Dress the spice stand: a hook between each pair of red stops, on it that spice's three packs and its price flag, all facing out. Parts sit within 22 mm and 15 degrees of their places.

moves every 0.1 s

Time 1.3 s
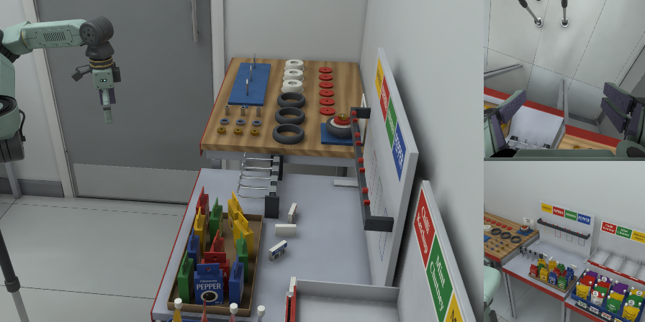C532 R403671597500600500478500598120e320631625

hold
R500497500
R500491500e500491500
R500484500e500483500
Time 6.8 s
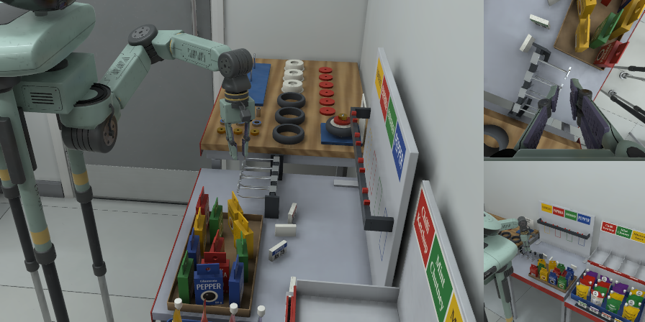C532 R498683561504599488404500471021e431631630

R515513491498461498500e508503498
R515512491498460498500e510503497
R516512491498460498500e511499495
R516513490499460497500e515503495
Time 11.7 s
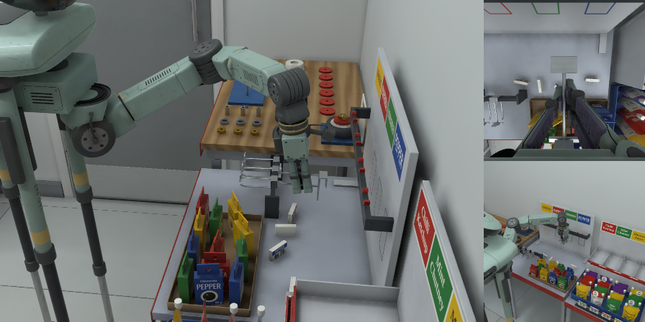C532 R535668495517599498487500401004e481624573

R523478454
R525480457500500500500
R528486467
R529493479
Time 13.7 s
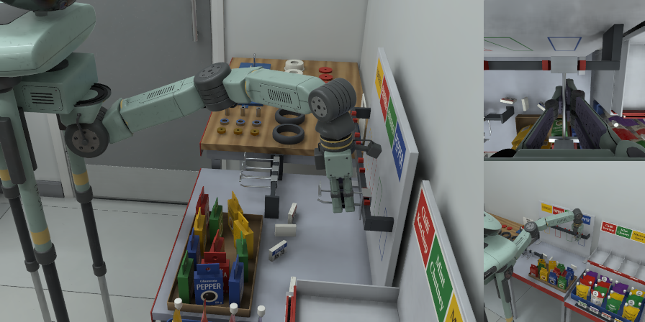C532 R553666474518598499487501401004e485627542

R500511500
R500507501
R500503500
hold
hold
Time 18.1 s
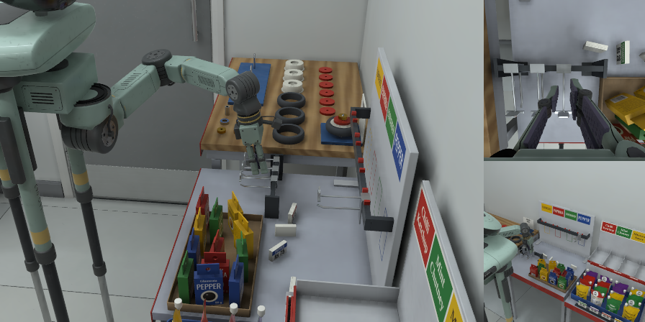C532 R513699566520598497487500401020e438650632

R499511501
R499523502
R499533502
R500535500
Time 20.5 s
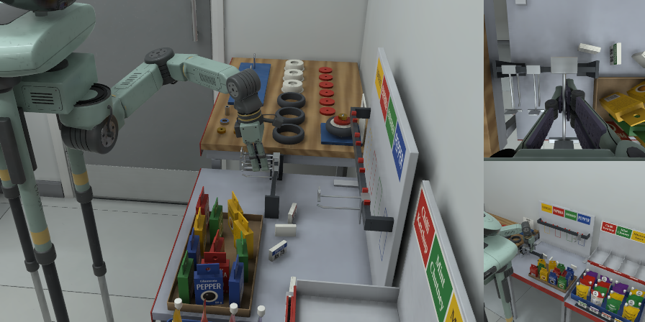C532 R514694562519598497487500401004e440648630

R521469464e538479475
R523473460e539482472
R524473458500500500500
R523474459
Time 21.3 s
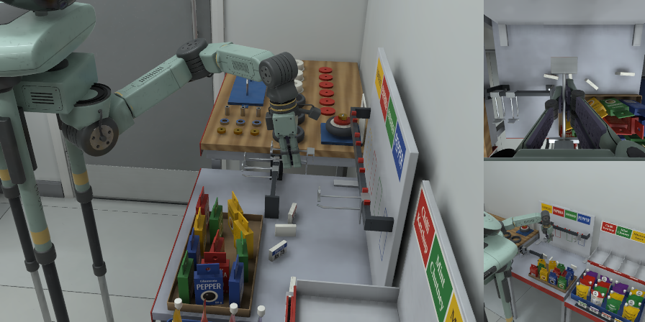C532 R531673530517598498486500401004e469632603

R523474459500500500500
R524474459
R524476462
R528481468
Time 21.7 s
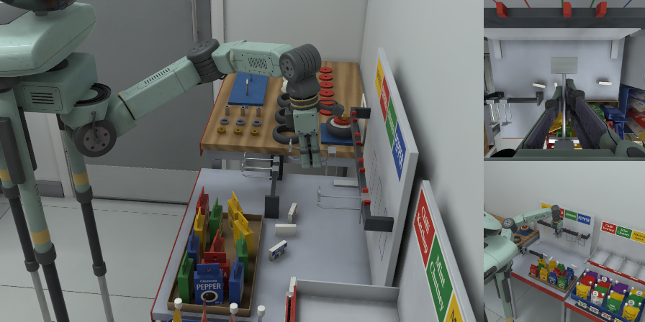C532 R542661512516599498486500401004e478627584

R532487474
R534495483
R531500491
R521502497
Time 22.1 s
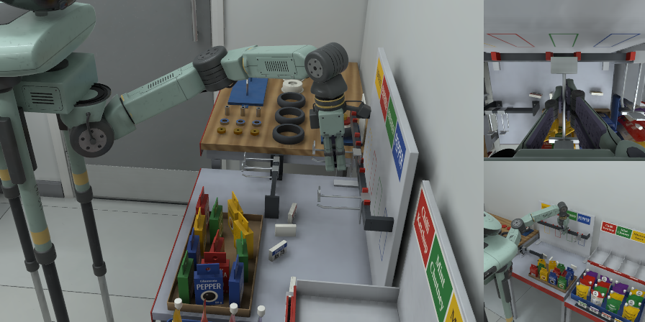C532 R555659505517599498486500401004e483626568

R511501500
R504501501
R502501501500500500500
hold
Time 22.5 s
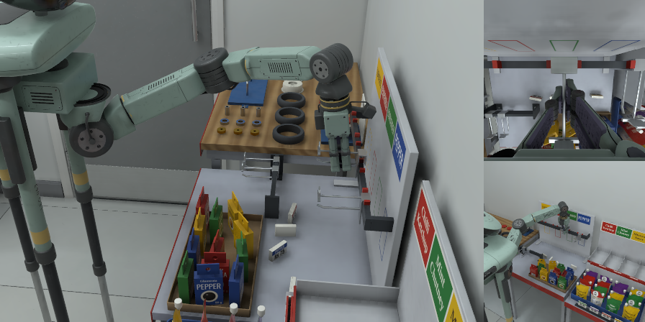C532 R557659505517599498486500401004e484626566

hold
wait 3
R501504500
R502509500501500499500
R502512500
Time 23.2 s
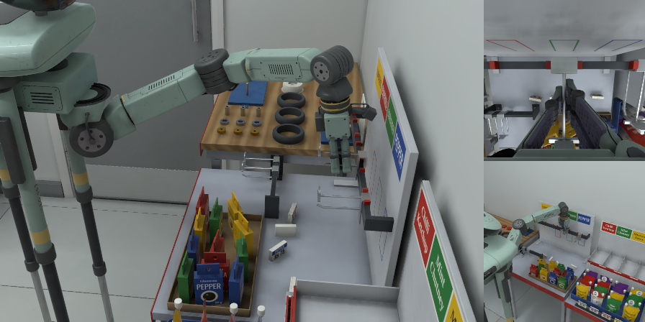C532 R557661505517598498487501401004e484627566

R501510500
R500509500
R500510501
R500512500
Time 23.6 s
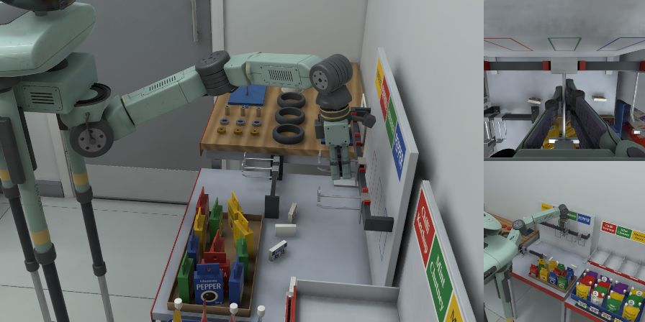C532 R557666505518598499487501401004e484629568

R499511500
R499507500
R500502500
hold
hold
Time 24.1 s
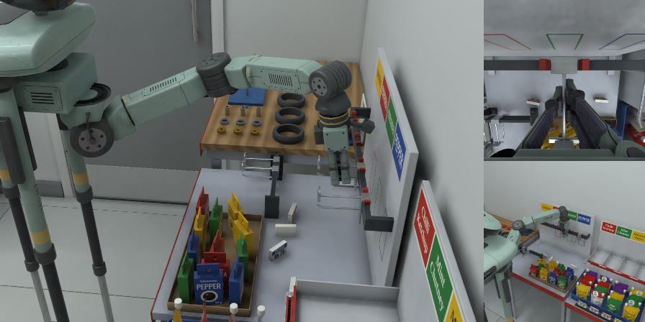C532 R557669505518598499487501401004e485630569

R500500500500500500540
R500500500500500500540
R500500500500500500540
R500500500500500500536
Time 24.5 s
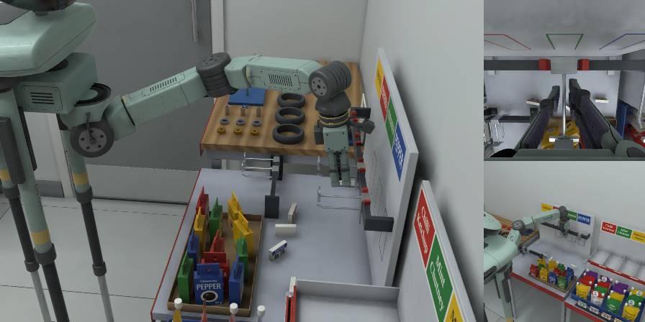C532 R557669505518598499487501401020e485630569

hold
hold
hold
hold
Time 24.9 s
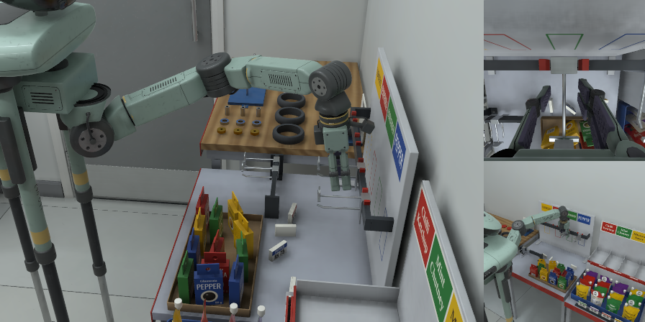C532 R557669505518598499487501401048e485630569

hold
hold
R488500502500500500512
R475500504
R461500505
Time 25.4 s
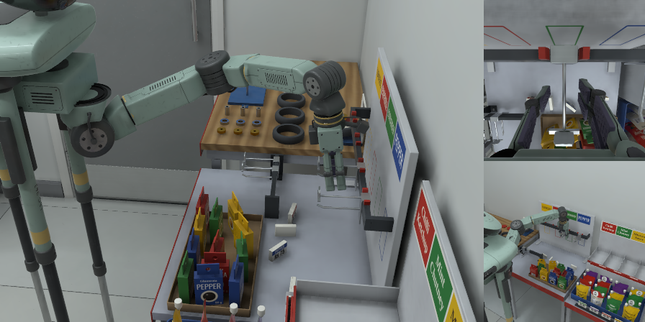C532 R553669506518598499487501401052e483630573

R453500507e487498534
R452502512
R457505520
R468511533
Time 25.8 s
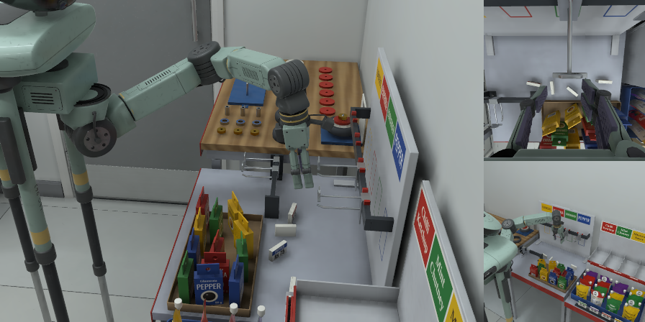C532 R534670511519598499487501401060e477629588

R479516545
R484519553
R486519554499500500460
R486519554
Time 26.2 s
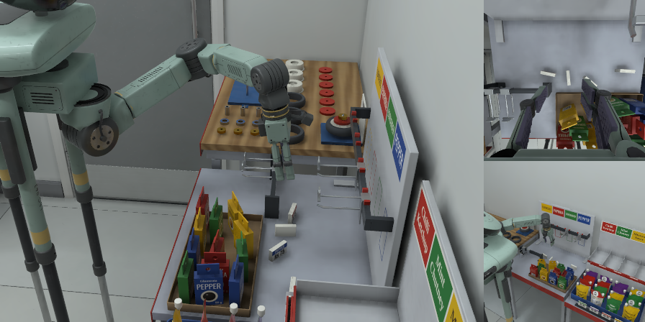C532 R527677531519598498487501401060e466633606

R486518553
R486519554
R486518553e464519533
R486519554e462521531
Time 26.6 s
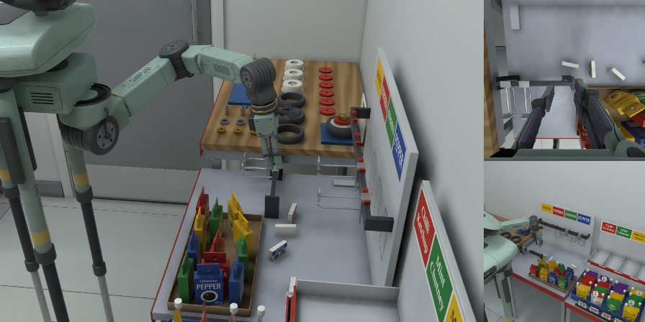C532 R521684553519598497486500401031e452640622

R486519553500499500500
R486519553
R487518549
R490522538
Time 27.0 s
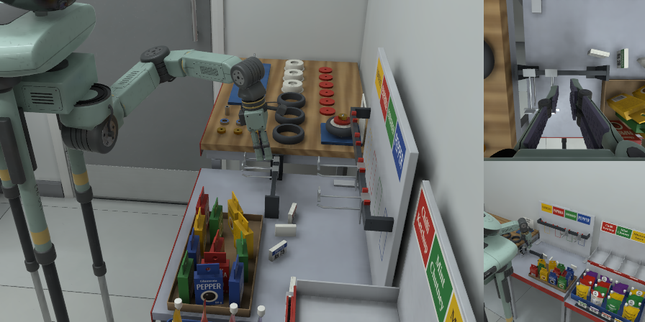C532 R516692574520598497487500401020e435648633

R494523523
R497517511
R499508504
R500502500
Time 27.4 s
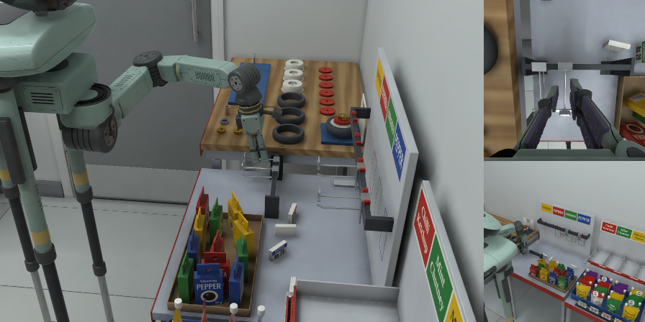C532 R514699581520598497487500401020e430652635

hold
hold
hold
R501511499
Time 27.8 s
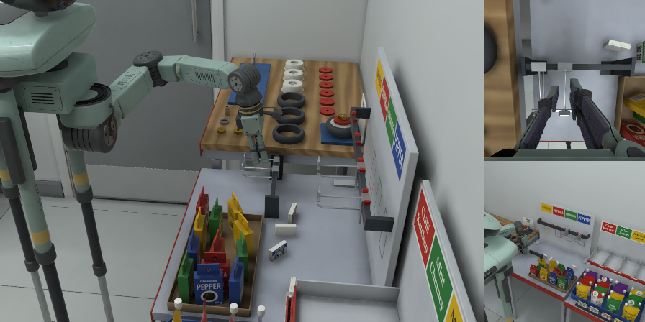C532 R514699580520598498487500401020e430652635

R501522498
R501533498
R500535499
R499533500
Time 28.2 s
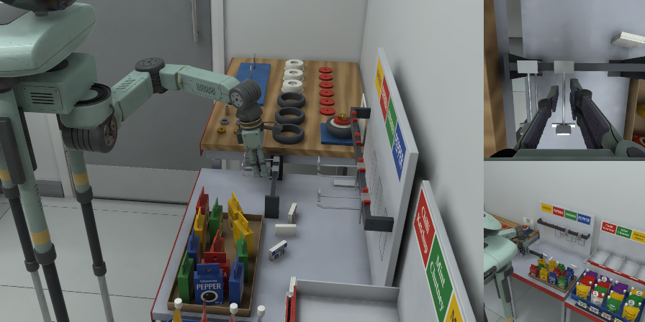C532 R514712580519598498487500401020e430658635

R499527500
R500514500
hold
hold
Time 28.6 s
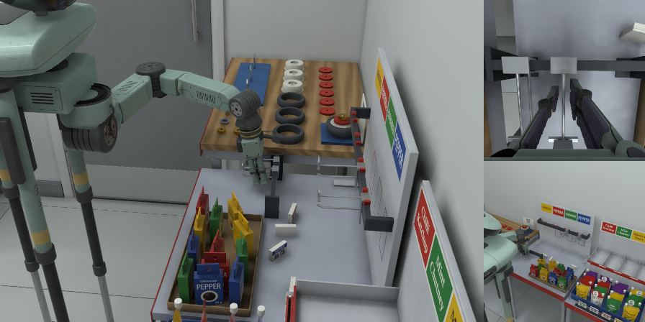C532 R514717580519598498487500401020e430661635

R500500500500501500480
hold
hold
hold
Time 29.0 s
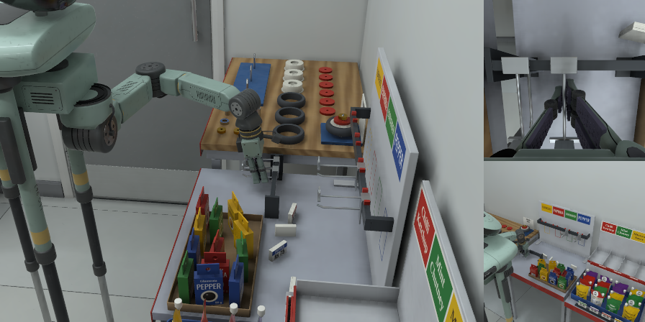C532 R514717580519598498486500401004e430661635

hold
hold
hold
hold
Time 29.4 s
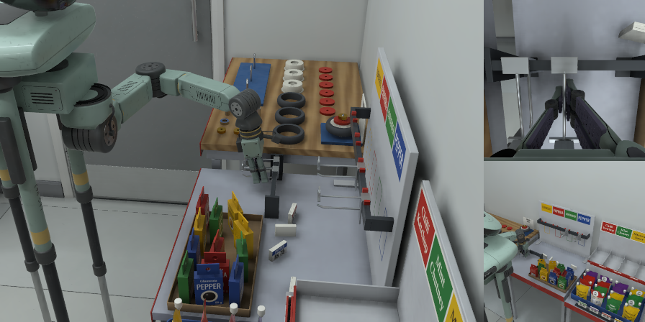C532 R514717580519598498486500401004e430661635

R500490500
R499478501
R498464501e499485500
R498457499e501483499
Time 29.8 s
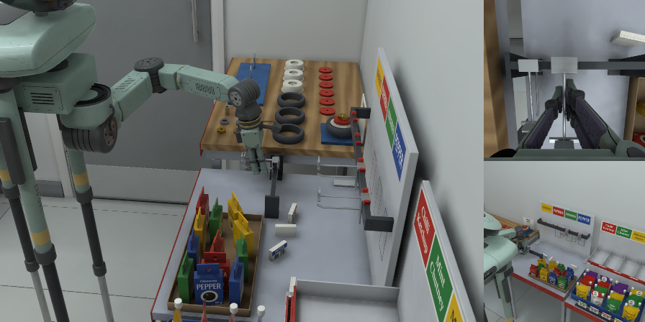C532 R514707580520598497486500401004e430658635

R504454492
R511455484
R519460476
R525466471
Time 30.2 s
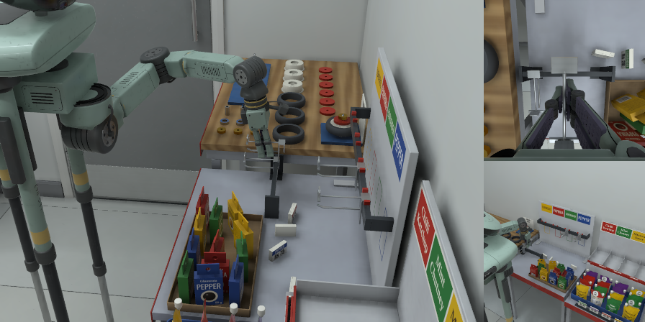C532 R519690573519598497486500401004e437648632

R529467467
R528469466500500500500
R529468465
R529470466500500501500
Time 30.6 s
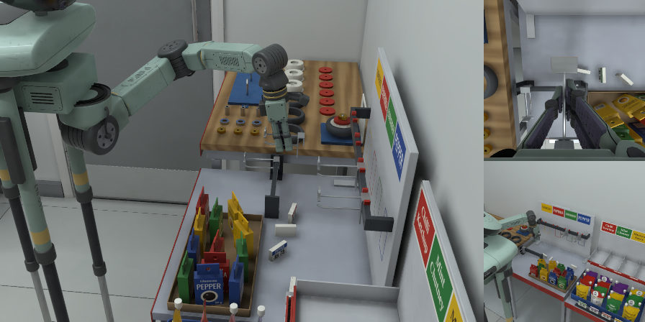C532 R531677559518598498486500401004e453639621

R529469466
R529470467
R530469467
R530472469
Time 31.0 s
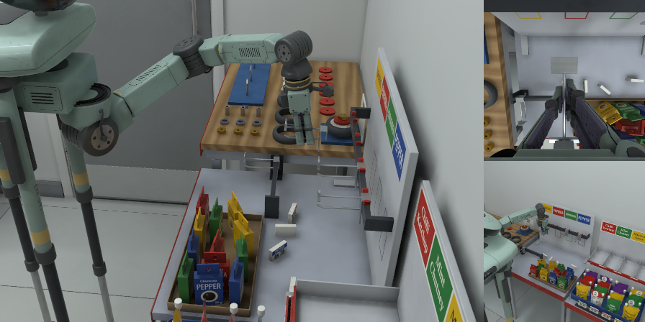C532 R543664545517599498486500401004e466631606

R532478473500500500500
R535485478
R535493486
R531499492
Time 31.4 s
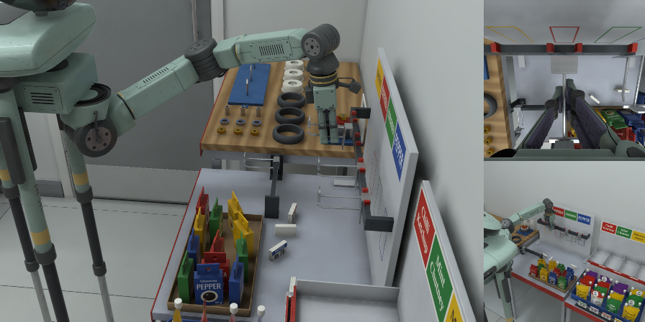C532 R556659537516599497486500401004e476628589

R521501497
R511502499
R504501501
hold
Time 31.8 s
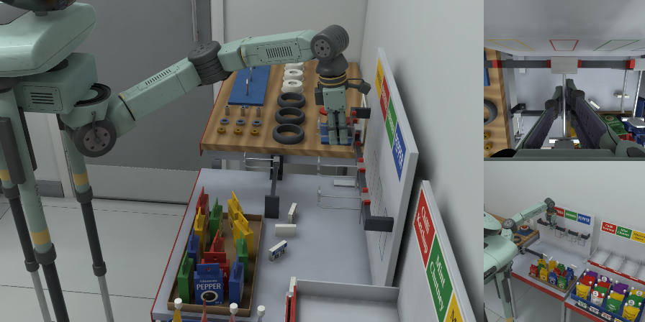C532 R561659536517599497487500401004e478628584

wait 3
R500500500
R500501500
R501506499500500499500
R502512499501500499500
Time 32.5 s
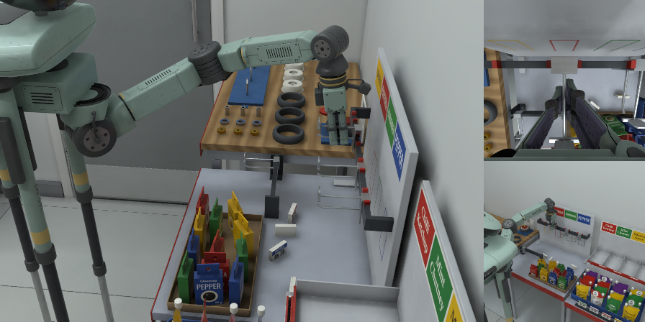C532 R561660536517598497487500401004e479629585

R502514500
R501512500
R500511500
R500511500
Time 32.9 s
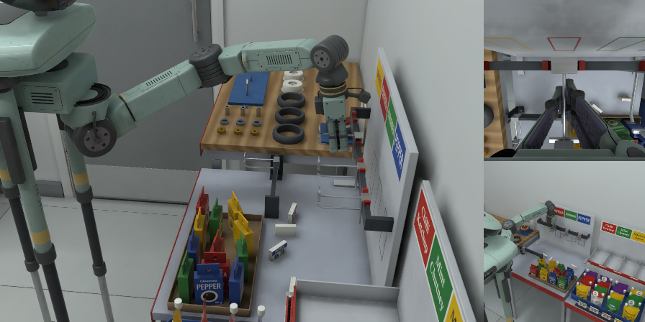C532 R561665536518598498487501401004e479631586

R500512500
R500512500
R500508500
R499505500500500500500
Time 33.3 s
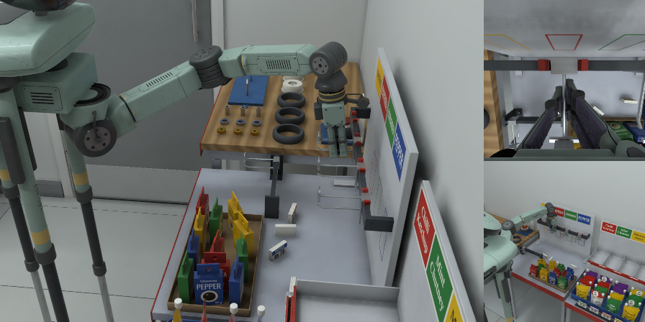C532 R562669536519598498487501401004e479633587

hold
hold
R499505500500500501540
R499505500500500501540
R500502500500500500540
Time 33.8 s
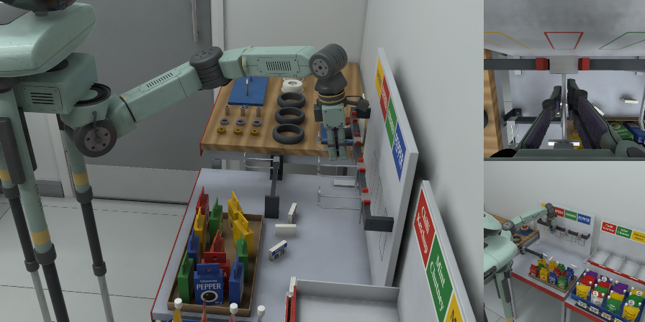C532 R561670536518598498487500401014e479633588

R500499501500500500535
hold
hold
hold
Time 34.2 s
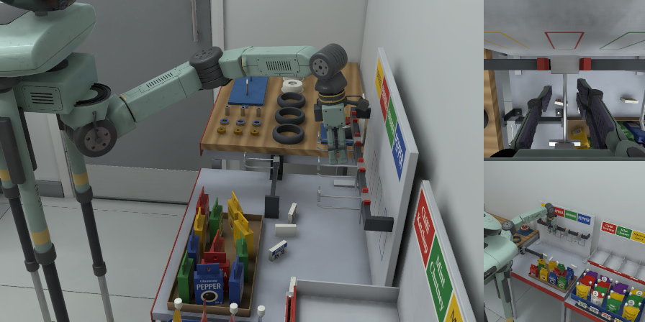C532 R561670536518598498487500401048e479633588

hold
hold
hold
R489500501500500500512
R476500503
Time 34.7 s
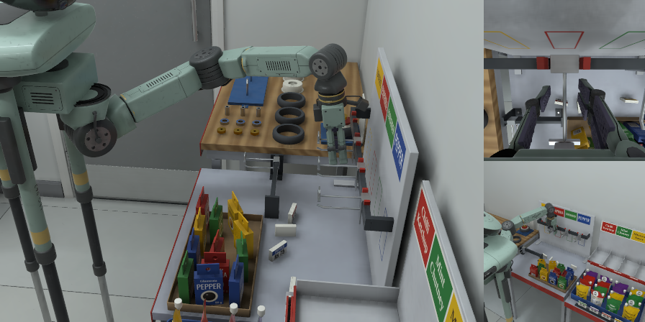C532 R560670536518598498487501401049e478633589

R463499505
R456499506500500500500e479499532
R453502510e476501534
R456506516e474503534
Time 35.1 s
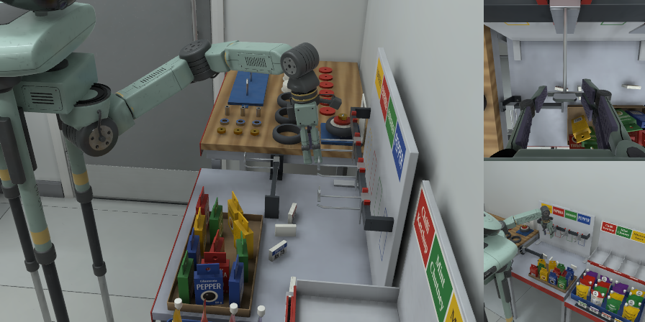C532 R545670538519598498487501401061e470632602

R465512529e471509536
R473518540
R479522547499500501500
R480523548499500500460
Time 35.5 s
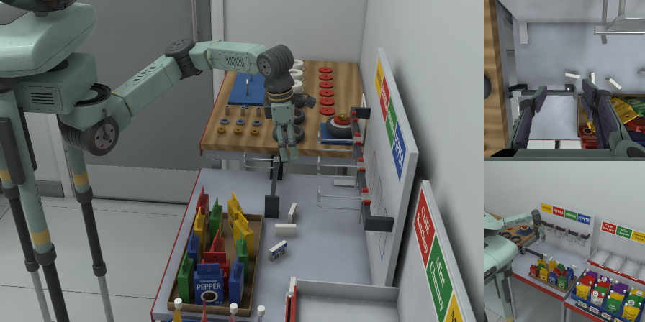C532 R531677554519598498487501401061e457637617

R481522548
R481522548
R481523548
R481523549
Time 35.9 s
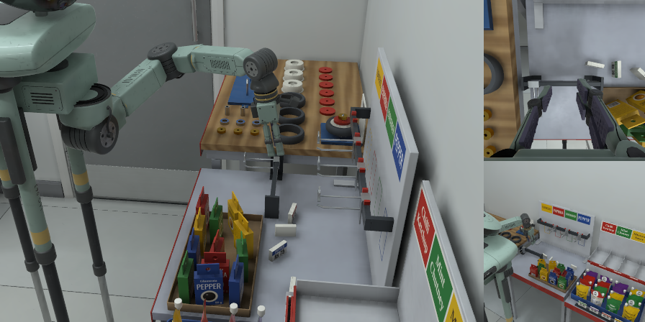C532 R523686573520598497487500401040e442644629

R482522548
R483522544500500500500
R487525534
R492524521
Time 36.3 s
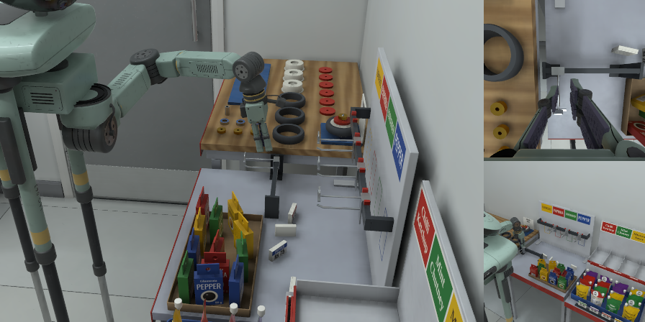C532 R517695591520598497487500401021e427652636

R496517508
R499508503
R500502500
R500501500
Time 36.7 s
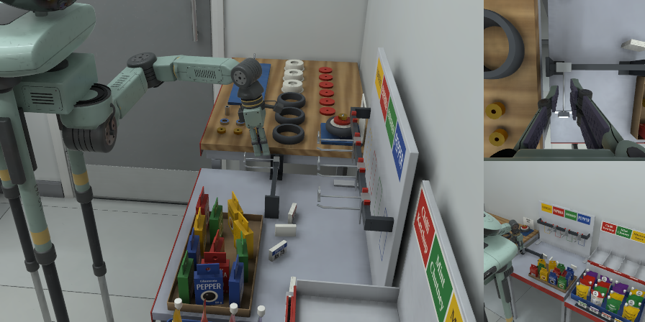C532 R516700593520598497487500401021e425654637

hold
hold
hold
R500510500
R501520501
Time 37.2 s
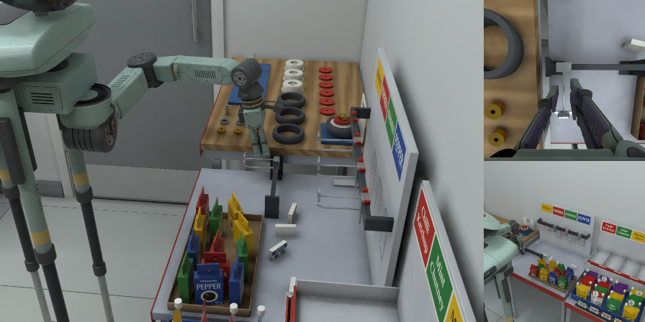C532 R516700593520598497487500401021e425655637

R500530501
R500532500e497520502
R500531500
R500524500
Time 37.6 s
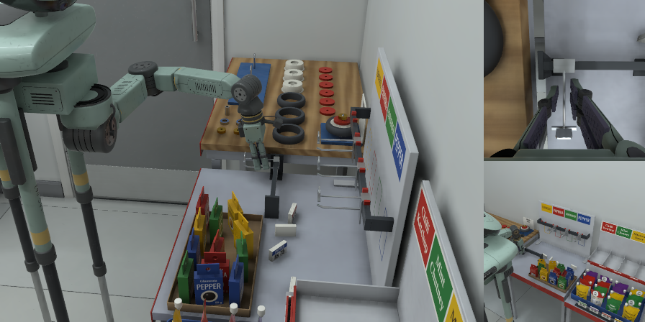C532 R516714593519598497487500401021e424662637

R500514500
hold
hold
R500500500500500500480
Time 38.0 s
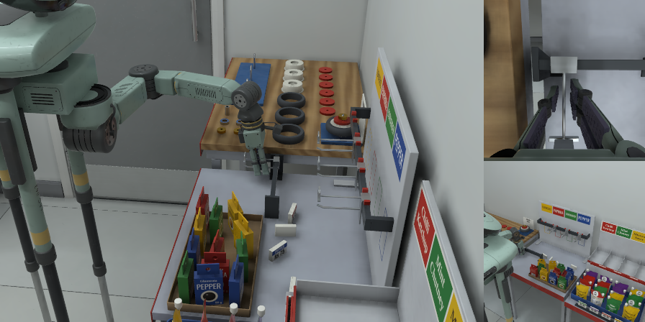C532 R516717593520598497487500401021e424664637

hold
hold
hold
hold
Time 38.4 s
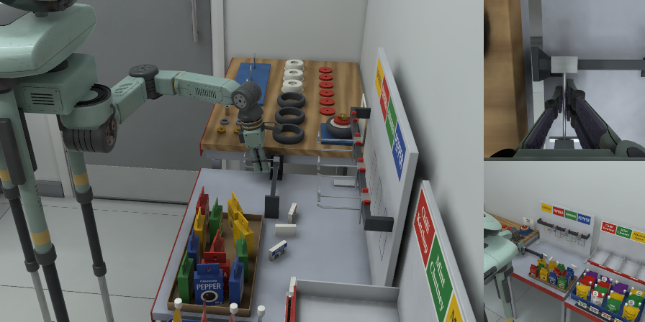C532 R516717593519598497487500401004e424664637

hold
hold
hold
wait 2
R500490500
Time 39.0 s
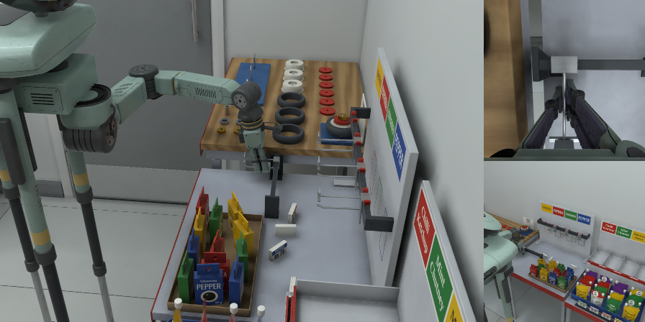C532 R516717593519598497487500401004e424664637

R500478500
R498464500
R499457500
R505453496
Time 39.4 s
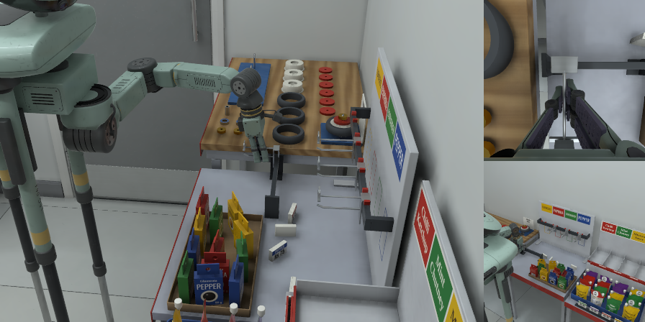C532 R515705593520598498487500401004e424657637

R515454490
R525460484
R532464481
R536467479500500500500
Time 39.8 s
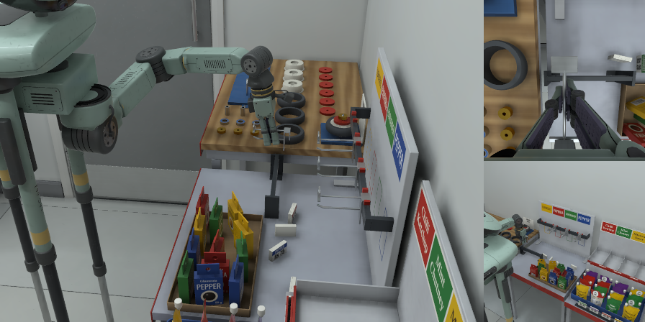C532 R524688588519598497487500401004e435647632

R538467478
R538467478500500500500
R537467478
R537468479501500500500
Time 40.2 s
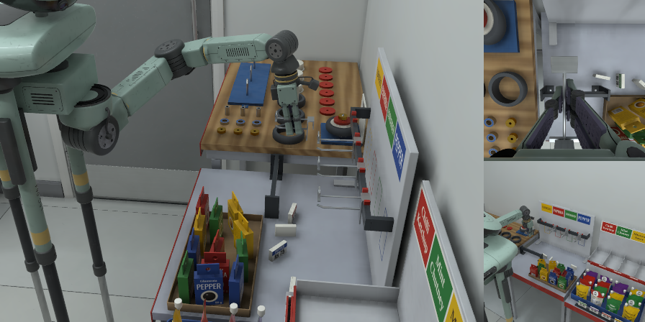C532 R540674579518598497487499401004e452638621

R537468478
R538470479
R538473481500500500500
R536483486
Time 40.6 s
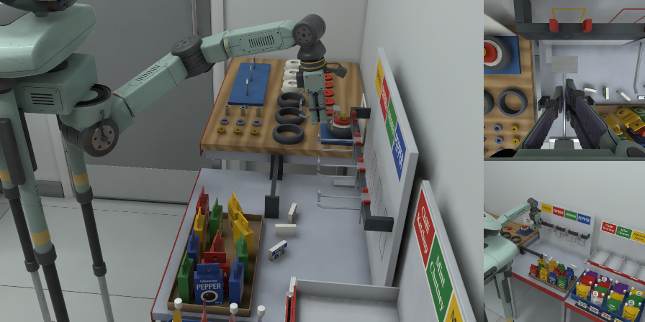C532 R555662570517599497487499401004e466631605

R532492491
R522498495
R510500499
R503501501
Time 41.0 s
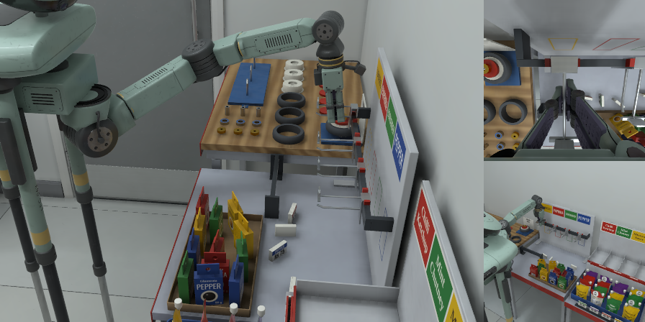C532 R564660567517599497486500401004e473630595

hold
R501501501
hold
hold
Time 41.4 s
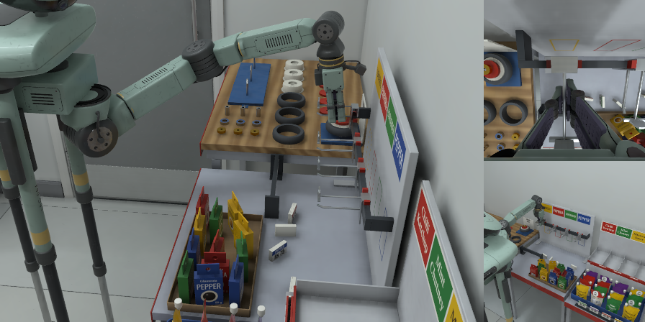C532 R565660567517598497487500401004e473630595

hold
R502504500
R503509500501500499500
R503512500
R501512500
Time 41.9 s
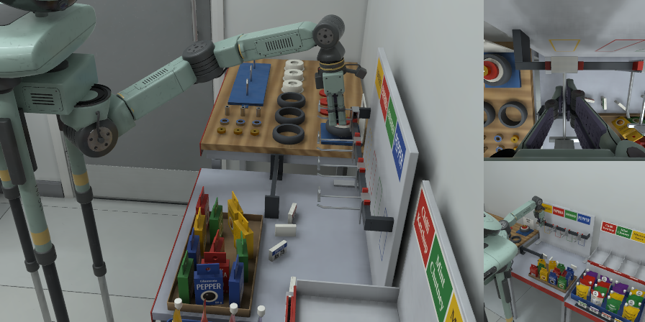C532 R565663567518598498487501401004e474631596

R501514500
R500515500
R500510500
hold
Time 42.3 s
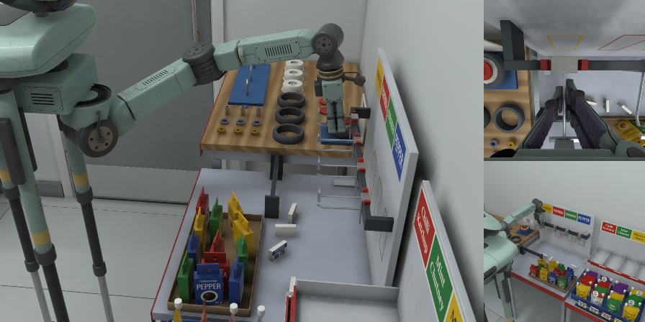C532 R565668567518598498487501401004e473634598

hold
R501502500
R501503500
R501503500
